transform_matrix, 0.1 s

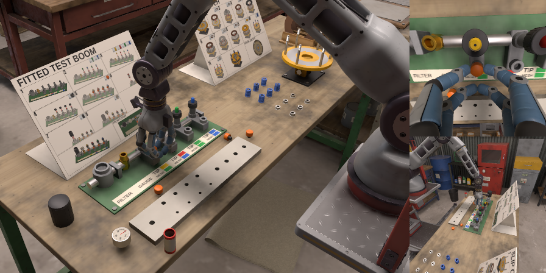R 787 136 869, -1 0 -100, -1 -100 0, 20, tips 19 -19 147, 18 17 147, -18 6 143, -18 -8 143. Base. Camera 162 734 1576, 48 -63 -61, -78 -63 3
matrix: 1.000 -0.005 -0.007 0.787 -0.005 -1.000 -0.001 0.136 -0.007 0.001 -1.000 0.869; gripper: 0.020; thumb: 0.019 -0.019 0.147; index: 0.018 0.017 0.147; middle: -0.018 0.006 0.143; ring: -0.018 -0.008 0.143
base: 0.000 0.000 0.000

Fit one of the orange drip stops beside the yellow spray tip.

matrix: 1.000 -0.006 -0.007 0.785 -0.006 -1.000 -0.002 0.129 -0.007 0.002 -1.000 0.887; gripper: 0.023; thumb: 0.019 -0.021 0.146; index: 0.018 0.020 0.146; middle: -0.018 0.008 0.143; ring: -0.018 -0.010 0.143
